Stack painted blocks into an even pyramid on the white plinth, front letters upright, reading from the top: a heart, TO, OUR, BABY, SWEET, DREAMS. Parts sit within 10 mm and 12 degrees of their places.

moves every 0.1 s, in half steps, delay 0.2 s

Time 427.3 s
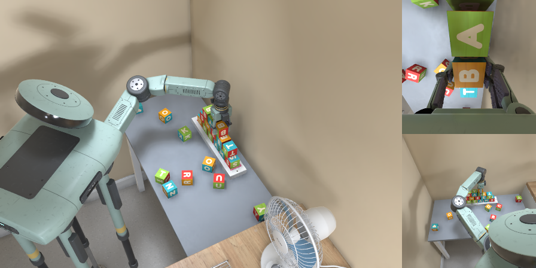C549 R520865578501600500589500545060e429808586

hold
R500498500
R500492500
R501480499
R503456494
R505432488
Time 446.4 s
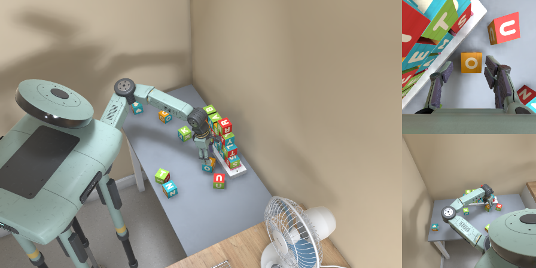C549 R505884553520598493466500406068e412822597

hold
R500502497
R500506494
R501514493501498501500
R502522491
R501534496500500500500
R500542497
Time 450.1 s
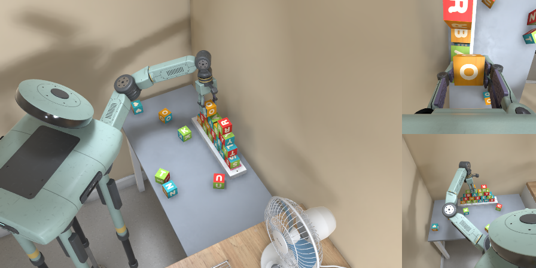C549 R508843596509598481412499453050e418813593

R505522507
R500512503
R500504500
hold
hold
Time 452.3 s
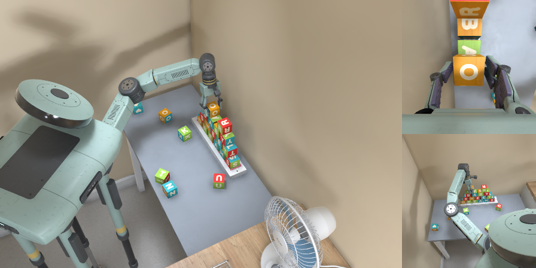C549 R510851598509598481411500455068e419817594

R498434496
R496426483501494501500
R492432464503486500500
R489456431504476501500
R485480403506466505500
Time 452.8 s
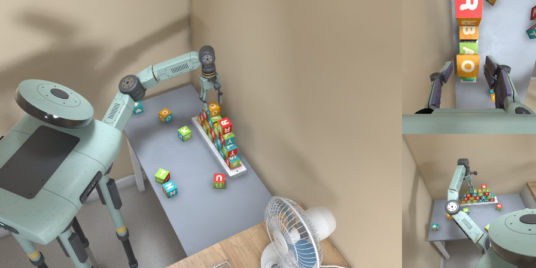C549 R509837596510598482412500452068e420809591

R488496382507456507500
R492504374507452507500
R500524374505450507500
R508546378503450508500
R515566387502452510500e550514489
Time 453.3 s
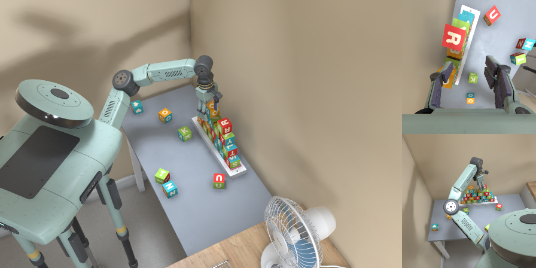C549 R506834568510599493434501424068e416801589

R520580394500456508500e562528488
R527592398502456507500e568522478
R530592406502456507500e575530473
R532594416502462507500e578550476
R533600433500468506500e571556478
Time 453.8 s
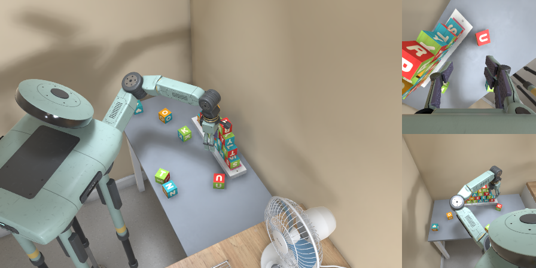C549 R511853540505600499471500404068e432805583

R523600456499478504500e547548486
R513594477499488501500
R505580491
R501560499
R500530500
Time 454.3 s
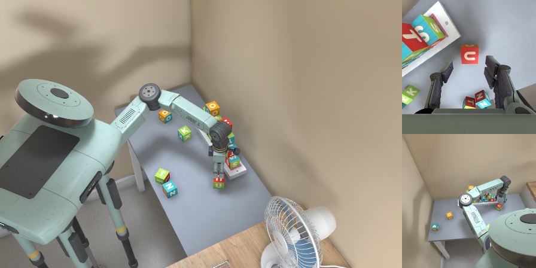C549 R517878527500600500492500400068e444817580

R501514501
hold
hold
hold
R497510500
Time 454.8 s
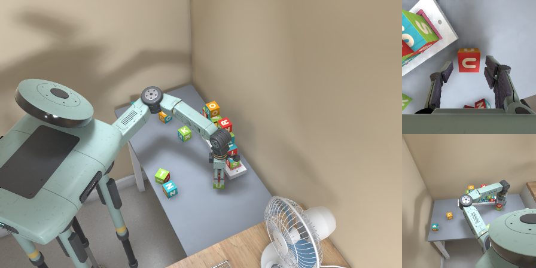C549 R517884527500600500492500400068e444819580

R497522500500498500500
R499536501
R501544501
R500546500
R500540500
R500528500
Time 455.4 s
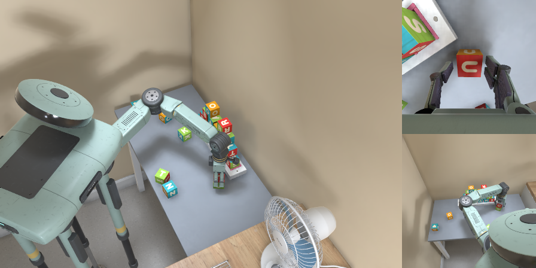C549 R517892527500600500493500400068e445823581

R500516500500500500474
hold
R500502500
hold
hold
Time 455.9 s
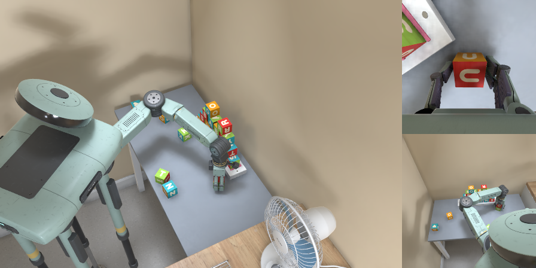C549 R517898527500600500493500400061e445825581

hold
hold
hold
R500498500
R500492500
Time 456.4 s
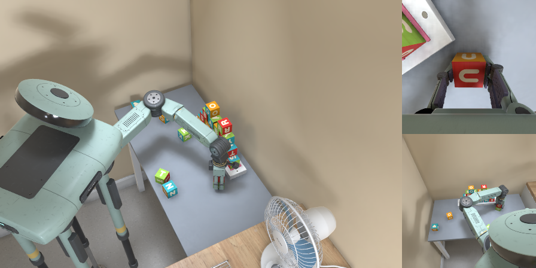C549 R517898527500600500493500400050e445825581

R500480500
R500452500
R496424502500502500500
R486404509500508500500
R471400520500516500500
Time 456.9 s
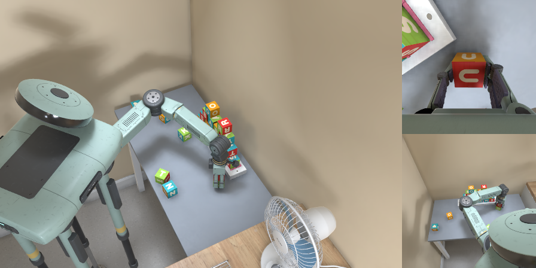C549 R517891527500600500493500400050e444820581

R455394538500530500500
R445396555500542503500
R450398574500550503500
R462398587500556503500
R481402599500556503500
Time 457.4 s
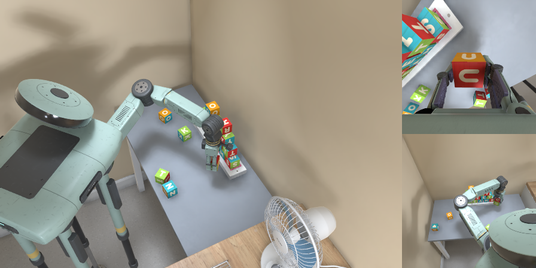C549 R507864536501600500469500405050e430809587

R499408603501554501500
R516414605501550501500
R530416610501548501500
R541430612501546501500
R547450607501542499500
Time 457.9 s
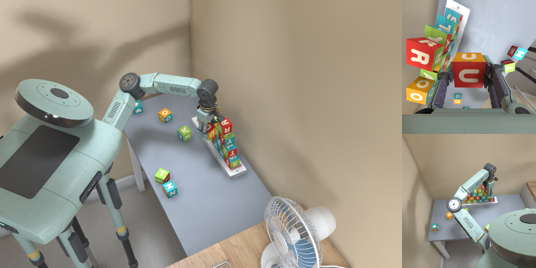C549 R506839562500600499428500431050e424805588

R544480588501532499500
R534512560504522498500
R520550531
R508574512501504499500
R502576504
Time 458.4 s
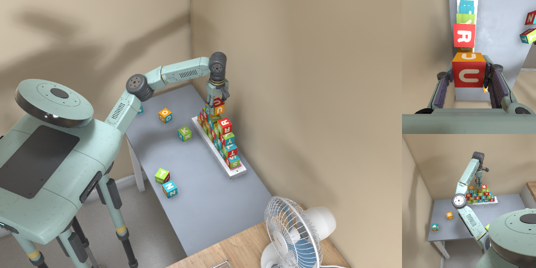C549 R516833584500600500411500454050e432806584

R501562501500500500500e486516512
R501536499e490502505
R500516500e496498502
hold
hold
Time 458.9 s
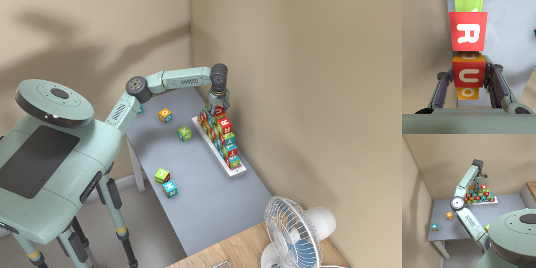C549 R516848584500600500411500455050e429810587

hold
R501506499
R503514500
R503518500
R501514499
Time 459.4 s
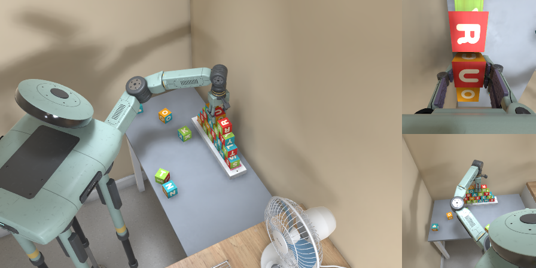C549 R517850584500600500411500455050e429811588

R500510500
R499506501500500500518
hold
hold
hold
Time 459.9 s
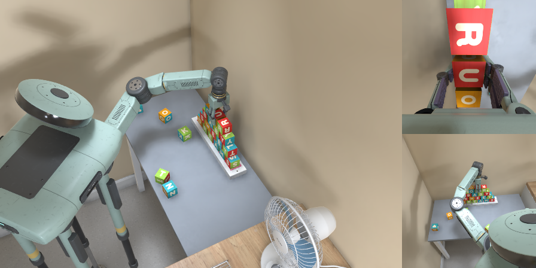C549 R517852585500600500411500455057e429812588

hold
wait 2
R500492500
R500480500
R500454497500502500500
R498432496500504500500
